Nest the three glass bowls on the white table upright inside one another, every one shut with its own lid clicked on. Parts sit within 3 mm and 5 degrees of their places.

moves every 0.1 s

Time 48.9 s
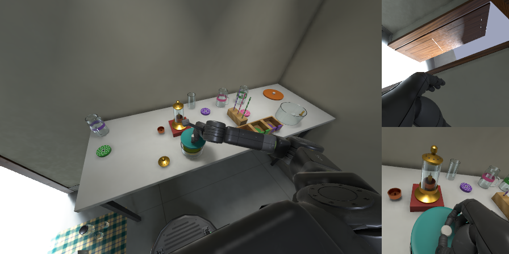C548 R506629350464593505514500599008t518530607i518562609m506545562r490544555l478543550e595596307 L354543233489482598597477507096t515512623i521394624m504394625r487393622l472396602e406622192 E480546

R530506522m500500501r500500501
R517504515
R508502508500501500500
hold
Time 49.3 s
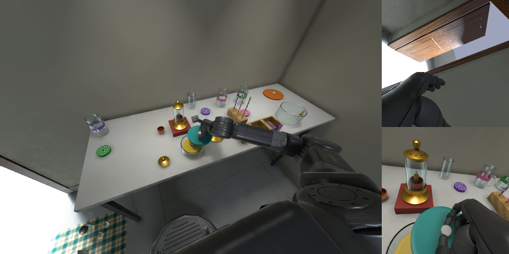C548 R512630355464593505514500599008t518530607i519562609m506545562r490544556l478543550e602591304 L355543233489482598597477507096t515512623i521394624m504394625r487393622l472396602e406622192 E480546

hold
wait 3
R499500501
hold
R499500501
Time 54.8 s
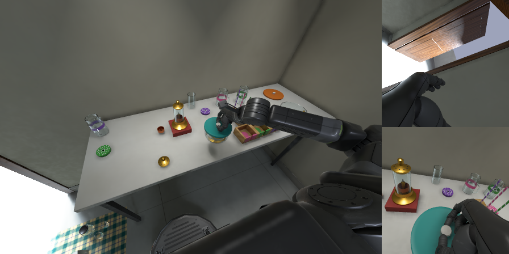C548 R532611351465594501505501600008t518530607i518562609m506545562r490544556l478542551e620568293 L354542233489482598597477507096t515512623i521394624m504394625r487393622l472396602e405622192 E480546

hold
R501498501
R510497502500501500500
R521495503500502500500
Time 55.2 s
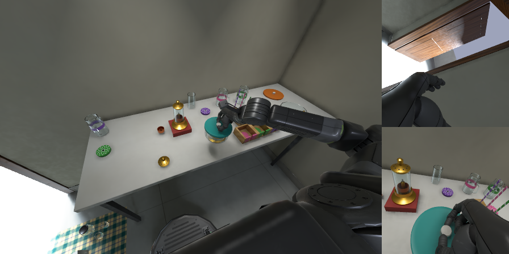C548 R534610351465594501505501600008t518530607i518562609m506545562r490544556l478542551e621567292 L355543233489482598597477507096t515512623i521394624m504394625r487393622l472396602e406622191 E480546

R535492504500503500500
R545491504500504500500
R548490505500505501500
R545491505500504501500
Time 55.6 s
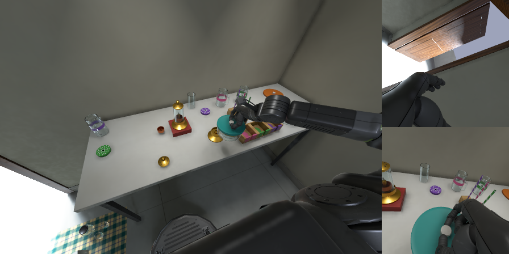C548 R550608353465594503510501599008t518530607i518562609m506545562r490544556l478542551e627550281 L354542233489482598597477507096t515512623i521394624m504394625r487393622l472396602e405622192 E480546

R536492505500504500500
R526494504
R512496502500501500500
hold
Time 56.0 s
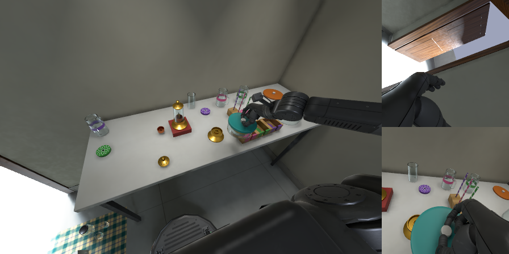C548 R561606355465593504514501599008t518530607i518562609m506545562r490544556l478542551e628540274 L354542233489482598597477507096t515512623i521394624m504394625r487393622l472396602e405622192 E480546

hold
hold
hold
hold
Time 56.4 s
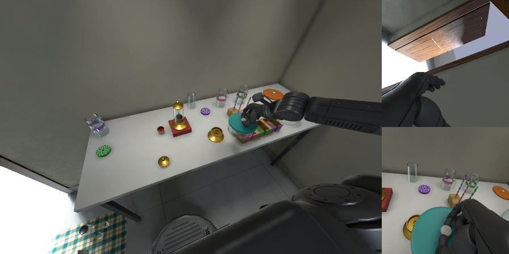C548 R561606355464593504514501599008t518530607i518562609m506545562r490544556l478542551e629539274 L354542233489482598597477507096t515512623i521394624m504394625r487393622l472396602e405622192 E480546

hold
hold
Rt504523486
R499498500 B500498500
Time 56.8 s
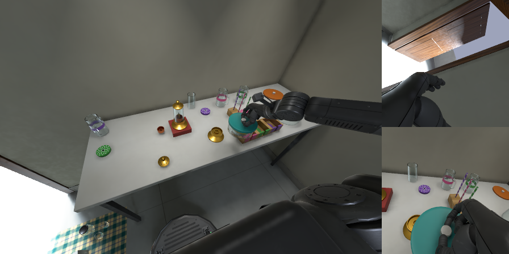C548 R561606355464593505514501599008t518530607i518562609m506545562r490544556l478542551e629539274 L354542233489482598597477507096t515512623i521394624m504394625r487393622l472396602e405622192 E480546

B501493500
B502486500
B503478500
B504470500
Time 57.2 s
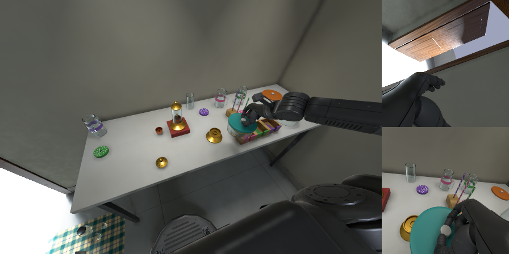C548 R562605355465594505514500599008t521530607i518561609m506545562r490544556l478542551e630539275 L355543233489482598597476507096t515512623i521394624m504394625r487393622l472396602e407622192 E480546

B505463500
B506457500
B507451500
B507447499
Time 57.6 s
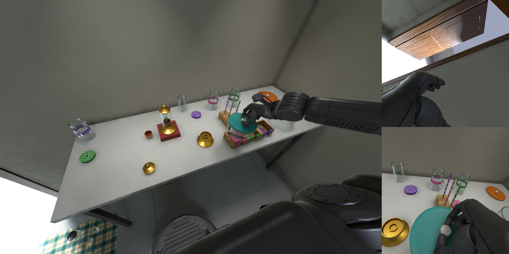C548 R561606354465593505514501599008t521530608i518561609m506545562r490544556l478542551e629539274 L355543233489482598597477507096t515512623i521394624m504394625r487393622l472396602e406622192 E480546

B508442499
B508438500
B509435500
B509433500
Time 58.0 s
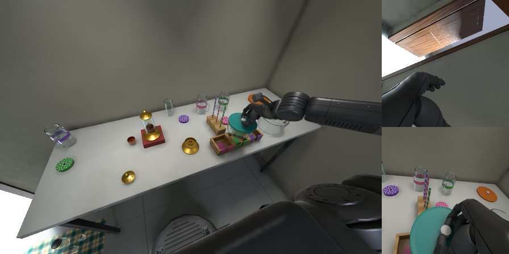C548 R561606354465593505514500599008t521530608i518561609m506545562r490544556l478542551e629539274 L354543233489482598597477507096t515512623i521394624m504394625r487393622l472396602e406622192 E480546

B510431500
B510430500
B509431500
Rt500523485 B509431499
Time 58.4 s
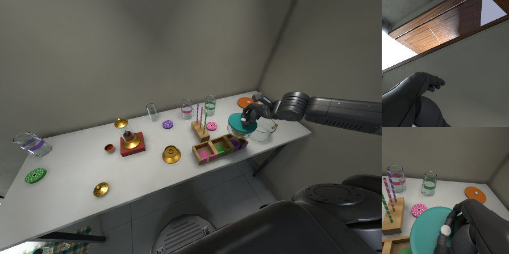C548 R561606354465593504514501599008t521530608i518561609m506545562r490544556l478542551e629539274 L354542233489482598597477507096t515512623i521394624m504394625r487393622l472396602e405622191 E480546

B509433500
B509435500
B508438500
B508443499
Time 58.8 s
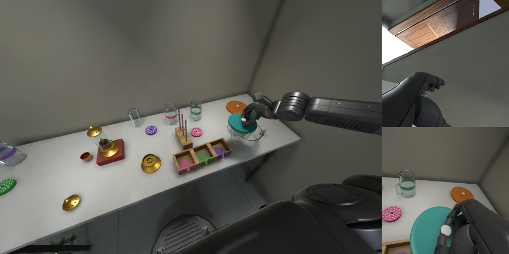C548 R561606354464593504514501599008t520530607i518562609m506545562r490544556l478542551e628539274 L354542233489482598597477507096t515512623i521394624m504394625r487393622l472396602e405622191 E480546

B507448500
B507452500
B506459500
B505465499
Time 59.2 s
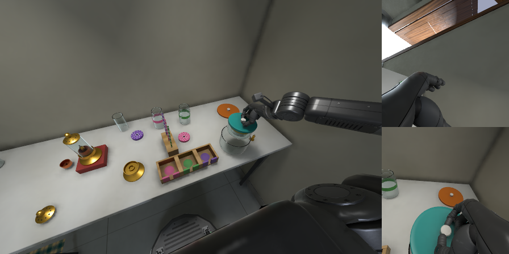C548 R561606354464593504514501599008t520530607i518562609m506545562r490544556l478542551e628539274 L354542233489482598597477507096t515512623i521394624m504394625r487393622l472396602e405622191 E480546

B504472500
B503479500
B502486500
hold
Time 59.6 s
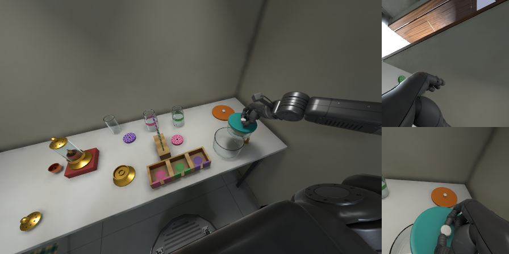C548 R561606354464593504514501599008t520530608i518562609m506545562r490544556l478542551e628539274 L354542233489482598597477507096t515512623i521394624m504394625r487393622l472396602e404622191 E480546

hold
hold
hold
hold
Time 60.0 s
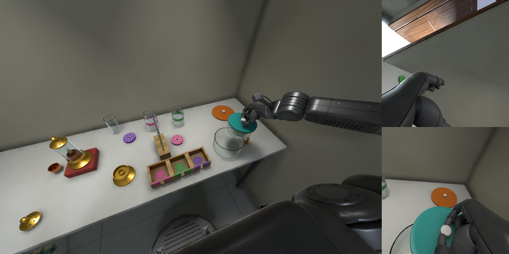C548 R561606354465593505514500599008t520530608i518562609m506545562r490544556l478542551e629539274 L354543233489482598597476507096t515512623i521394624m504394625r487393622l472396602e406622192 E480546

hold
hold
hold
hold
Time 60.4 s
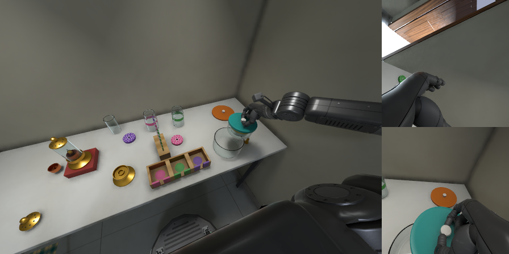C548 R561606354464593504514501599008t520530608i518562609m506545562r490544556l478542551e628539274 L354542233489482598597477507096t515512623i521394624m504394625r487393622l472396602e405622192 E480546

R491503498501500499500
R483510496
R476518494502500499500
R476523494502500498500
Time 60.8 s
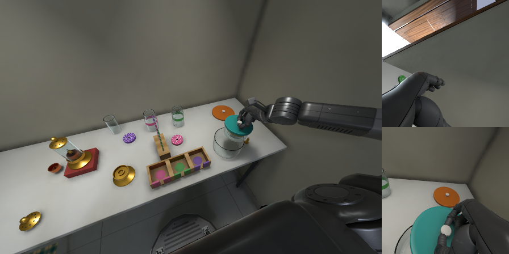C548 R556610353465594506514499599008t520530608i518562609m506545562r490544556l478542551e628545278 L354542233489482598597477507096t515512623i521394624m504394625r487393622l472396602e405622192 E480546

R481526495
R488527497501500499500
R496528499
R499529500
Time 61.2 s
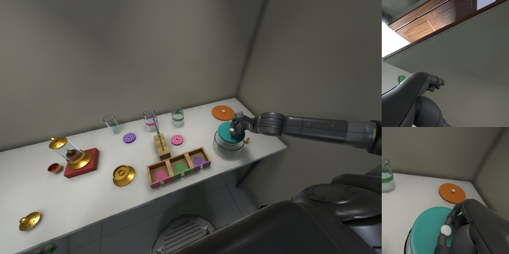C548 R551622351467594508514497599008t520530608i518562609m506545562r490544556l478542551e627554283 L354542233489482598597477507096t515512623i521394624m504394625r487393622l472396602e405622192 E480546

R500529500
R499527501
R499524500
R499519501
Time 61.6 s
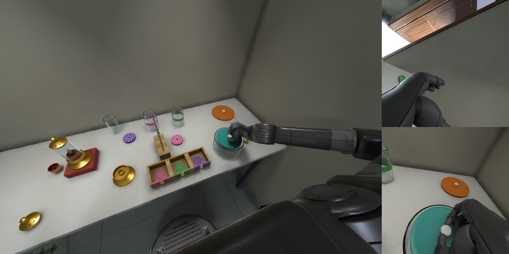C548 R551633351467594508514497599008t520530608i518562609m506545562r490544556l478542551e626560285 L354542233489482598597477507096t515512623i521394624m504394625r487393622l472396602e405622192 E480546

R500511500
hold
hold
R499497501t500523486i505477484
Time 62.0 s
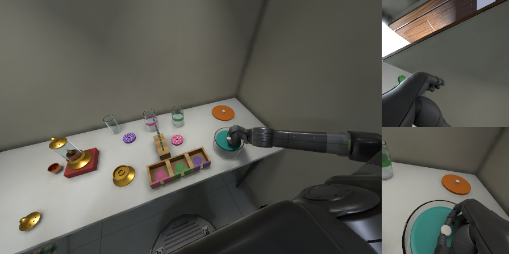C548 R551637351467594508514497599008t520530608i518562609m506545562r490544556l478542551e625561285 L354542233489482598597477507096t515512623i521394624m504394625r487393622l472396602e405622192 E480546

hold
hold
hold
hold
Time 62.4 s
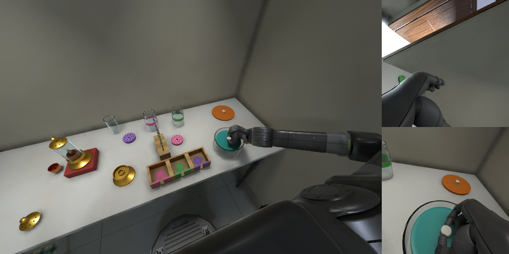C548 R551636351467594508514497599008t519530608i518562609m506545562r490544556l478542551e625562285 L354542233489482598597477507096t515512623i521394624m504394625r487393622l472396602e405622192 E480546

R500499501
R500501501
R500502501
R500503501
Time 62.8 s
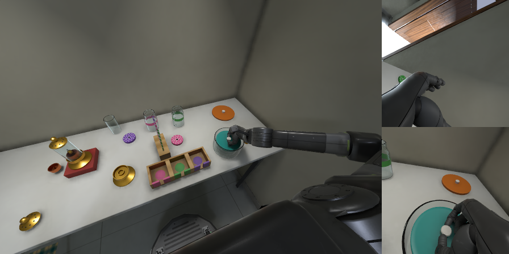C548 R551637351467594508514497599008t519530608i518562609m506545562r490544556l478542551e625562285 L354542233489482598597477507096t515512623i521394624m504394625r487393622l472396602e405622192 E480546

R500503501
R499498501
hold
hold
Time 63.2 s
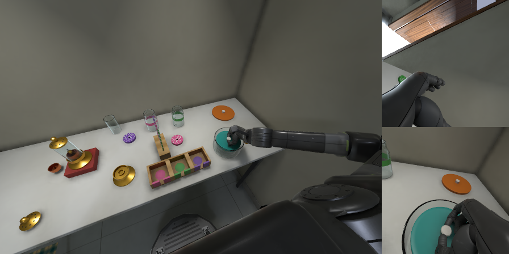C548 R551638352467594508514497599008t519530608i518562609m506545562r490544556l478542551e625562286 L354543233489482598597477507096t515512623i521394624m504394625r487393622l472396602e405622192 E480546

R500498501
hold
hold
Rt500522487i505478485
R499500500t500511494i503488493
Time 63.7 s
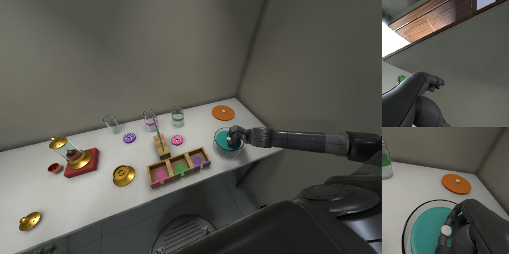C548 R551638352467594508514497599008t519530608i518562609m506545562r490544556l478542551e625562286 L354542233489482598597477507096t515512623i521394624m504394625r487393622l472396602e405622192 E480546

Rt501500500i500499500
Rt501499500i500501500
Rt500498500i499502500
Rt500497500i499502499
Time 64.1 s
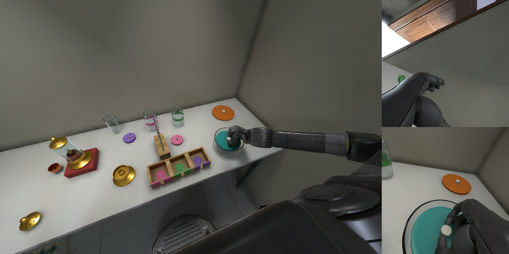C548 R551638352467594508514497599011t519529608i518564610m506545562r490544556l478542551e625562286 L354543233489482598597477507096t515512623i521394624m504394625r487393622l472396602e405622192 E480546

R500500501t500496500i499503499
Ri499503499
Rt499500500i500503500m500499502r500499501l500499501
Rt499501499i500501499m500499506r500498505l501497503
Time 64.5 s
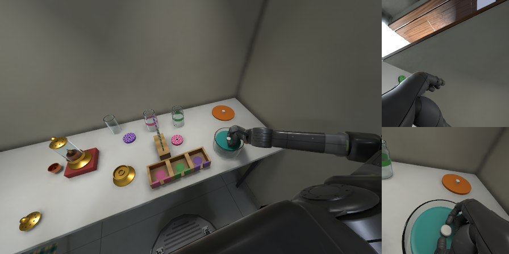C548 R551638352467594508514497599015t519526608i517567609m506545563r490543556l478542551e625562286 L354543233489482598597477507096t515512623i521394624m504394625r487393622l472396602e405622192 E480546

Rt499502499r500499504l500499504
Ri500499499m500500506r500498506l500499503
Rm500500506r500500504l500500505
Ri500499500r500500502
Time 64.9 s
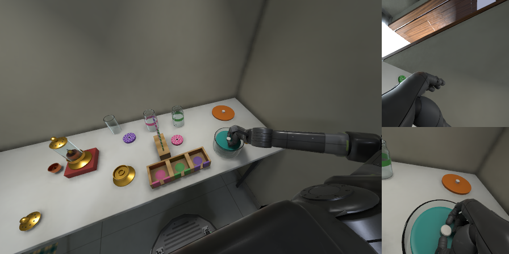C548 R551638352467594508514497599013t518527607i517567608m506544572r490541563l478539556e625562286 L354543233489482598597477507096t515512623i521394624m504394625r487393622l472396602e405622192 E480546

Rm500500503r500500502l501500504
Rm500500502
R500493501500501500500
R500482501500504501500r500499501
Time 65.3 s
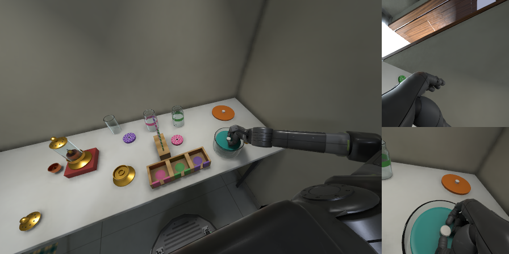C548 R551636352467594508515497599012t518528607i517566608m506544574r490541565l479539559e625562286 L354543233489482598597477507096t515512623i521394624m504394625r487393622l472396602e405622192 E480546

R501471510500507501500r500499501
R502466523500510501500
R503470538500511502500t499495500i499505500r500500501
R504482547500511502500
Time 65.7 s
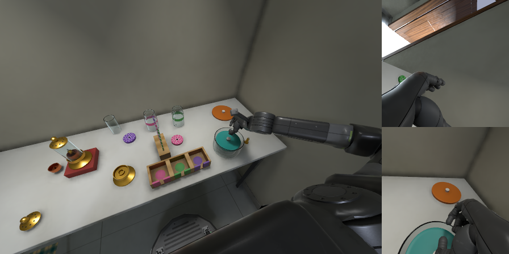C548 R552624362466593513528497596016t517525607i517569608m506544574r490540566l479539559e625562287 L354543233489482598597477507096t515512623i521394624m504394625r487393622l472396602e405622192 E480546

R506492553501512502500
R506496556501514502500
R506498557501515502500
R506499556501514502500
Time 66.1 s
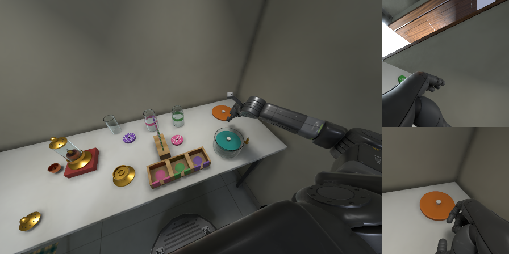C548 R554622384466592520546498589020t517523607i517571608m506544574r490540566l479540559e617574296 L354543233489482598597477507096t515512623i521394624m504394625r487393622l472396602e405622192 E480546

R506500556501514502500e470523528
R506501557501515502500e466519530
R506505556502516502500
R506509555502516502500
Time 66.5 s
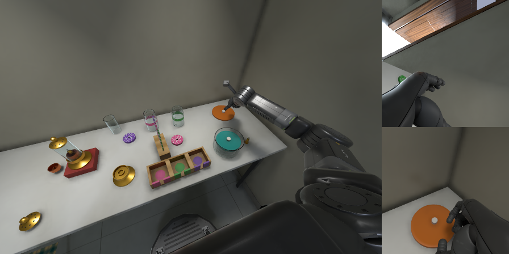C548 R557623407468591527563499577020t517523607i517571608m506544574r490540566l479540559e604582307 L355542233489482598597477507096t515512623i521394624m504394625r487393622l472396602e405621191 E480546

R505520549502515502500
R504530543501513501500
R504540534501512501500
R503543526502511501500
